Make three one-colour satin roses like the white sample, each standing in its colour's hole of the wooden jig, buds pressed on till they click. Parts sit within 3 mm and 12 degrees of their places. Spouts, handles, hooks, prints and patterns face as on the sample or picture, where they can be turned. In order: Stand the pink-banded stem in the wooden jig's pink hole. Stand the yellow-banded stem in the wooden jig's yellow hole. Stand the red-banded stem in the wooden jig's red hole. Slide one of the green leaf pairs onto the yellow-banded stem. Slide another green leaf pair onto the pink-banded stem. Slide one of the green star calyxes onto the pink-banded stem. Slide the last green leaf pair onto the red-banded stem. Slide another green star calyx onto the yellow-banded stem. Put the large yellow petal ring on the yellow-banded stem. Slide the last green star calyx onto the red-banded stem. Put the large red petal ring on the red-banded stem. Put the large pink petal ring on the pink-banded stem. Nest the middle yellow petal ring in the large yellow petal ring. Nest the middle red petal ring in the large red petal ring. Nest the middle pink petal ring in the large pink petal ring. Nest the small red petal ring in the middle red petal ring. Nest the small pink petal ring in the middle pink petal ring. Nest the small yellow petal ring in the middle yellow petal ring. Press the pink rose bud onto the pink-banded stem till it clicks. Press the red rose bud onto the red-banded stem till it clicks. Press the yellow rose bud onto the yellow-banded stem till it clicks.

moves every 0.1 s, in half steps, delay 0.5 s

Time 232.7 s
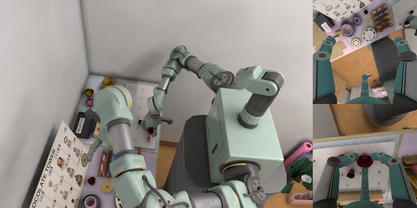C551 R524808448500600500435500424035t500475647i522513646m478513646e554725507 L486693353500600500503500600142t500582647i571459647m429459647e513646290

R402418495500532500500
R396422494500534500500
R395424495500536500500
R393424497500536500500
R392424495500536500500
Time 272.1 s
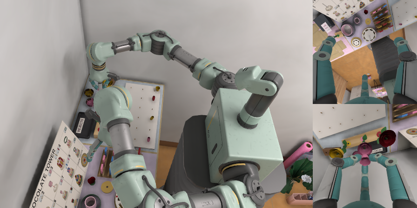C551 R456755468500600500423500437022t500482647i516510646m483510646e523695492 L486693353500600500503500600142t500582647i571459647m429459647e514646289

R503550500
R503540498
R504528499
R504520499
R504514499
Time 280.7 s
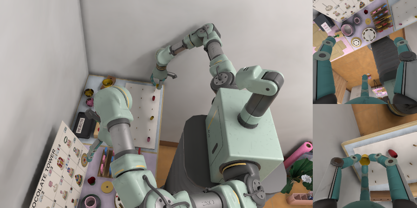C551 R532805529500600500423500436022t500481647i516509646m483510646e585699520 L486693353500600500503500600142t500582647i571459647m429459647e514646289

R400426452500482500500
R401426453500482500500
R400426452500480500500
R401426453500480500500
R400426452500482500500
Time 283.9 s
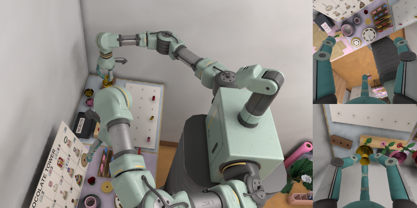C551 R460766497500600500453500412022t500481647i516509646m483510646e531702499 L486693353500600500503500600142t500582647i571459647m429459647e513646289

hold
hold
Ri495499498m504497498
hold
hold
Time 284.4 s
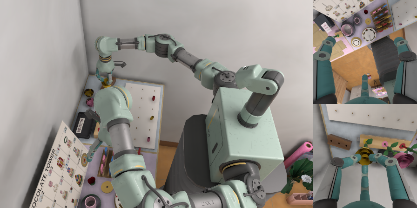C551 R459770497500600500453500412022t500481647i516509646m483510646e530703497 L486693353500600500503500600142t500582647i571459647m429459647e513646289

hold
Rt500503499i497498499m503498499
Rt500501500i499499500m501499500
Rt500499500i501500500m499500500
Rt500498500i502501500m498501500
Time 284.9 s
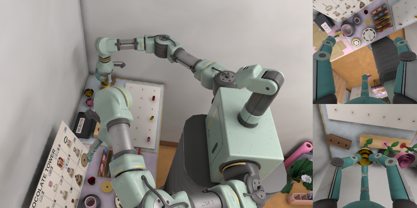C551 R458770497500600500453500412022t500481647i516510646m483509646e530704497 L486693353500600500503500600142t500582647i571459647m429459647e513646289

Rt500496500i503502500m497502500
Rt500496500i503502500m497502500
hold
Ri502501500
hold
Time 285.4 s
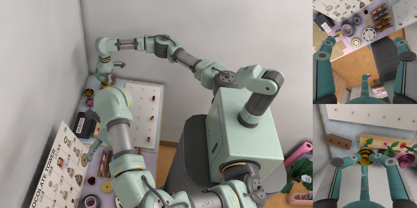C551 R458770497500600500453500412023t500480647i516510647m482509647e530704497 L486693353500600500503500600142t500582647i571459647m429459647e513646289

Rm500501500
R502492496t500501500i500499500m501500500
R503486498t500505498i496497498m505497498
R505478496t500503500i498498500m503499500
R511468492t500503499i497498499m504498499
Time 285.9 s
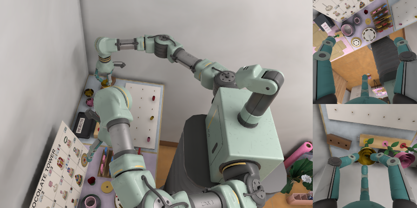C551 R458770497500600500453500412032t500476647i520512647m479511647e530704497 L486693353500600500503500600142t500582647i571459647m429459647e513646289

R521462482t500500501i500500501m500500501
R538468464
R557486446
R572510432
R580528424
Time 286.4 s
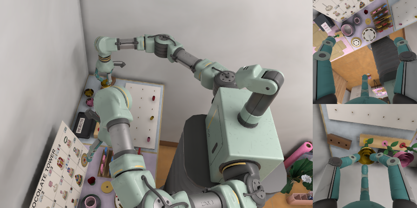C551 R458769497500600500453500412026t500479646i518511646m482510646e530703497 L486693353500600500503500600142t500582647i571459647m429459647e513646289

R584542421
R584548418
R584552418
R584552418e516516508
R584552418
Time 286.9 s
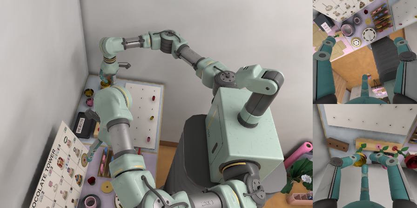C551 R467765489499600500453500412026t500479647i518511647m482510647e537701503 L486693353500600500503500600142t500582647i571459647m429459647e513646289

R584552418
R584550418
R584550418
R584552418
R584552418
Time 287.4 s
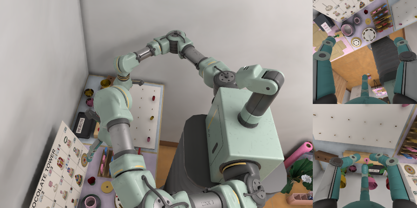C551 R487777470499600500453500412026t500479647i518511647m482510647e545705508 L486693353500600500503500600142t500582647i571459647m429459647e513646289

R582552422
R577550426
R569546435
R557540446
R540532460
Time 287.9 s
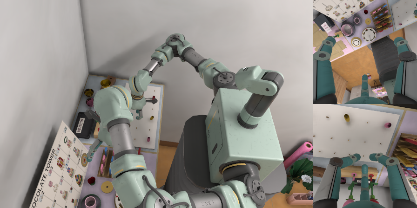C551 R503788454500600500453500412026t500479647i518511647m482510647e545710507 L486693353500600500503500600142t500582647i571459647m429459647e514646289

R525526477
R513518488
hold
R502502499
hold
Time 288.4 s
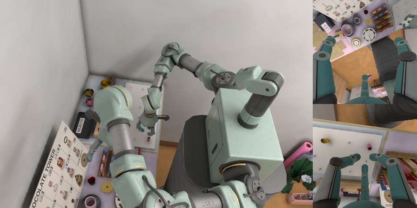C551 R519799439500600500453500412026t500479647i518511647m482510647e542720502 L486693353500600500503500600142t500582647i571459647m429459647e514646290

hold
hold
R502500499
R502506499
R502518499
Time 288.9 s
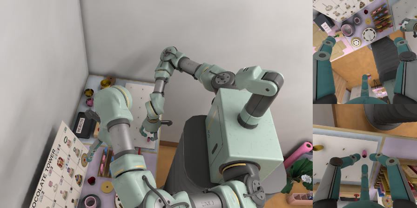C551 R522803436500600500453500412026t500479647i518511647m482510647e542724500 L486693353500600500503500600142t500582647i571459647m429459647e514646290

R500528500
R500530500
R502526499t500501500m501499500
R502518499t500504498i495497498m505497498
R503510498t500502500i498499500m502499500
R502504499t500503499i496498499m504498498
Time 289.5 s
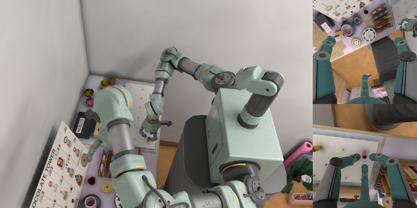C551 R522805436500600500453500412026t500479647i518511647m482510647e542725500 L486693353500600500503500600142t500582647i571459647m429459647e514646290

Rt500502499i498498499m503499499
Rt500500501i500500501m500501500
Rt500503501i498499501m502499501
Ri498499501m502499501
Rt500505500i496498500m503498501
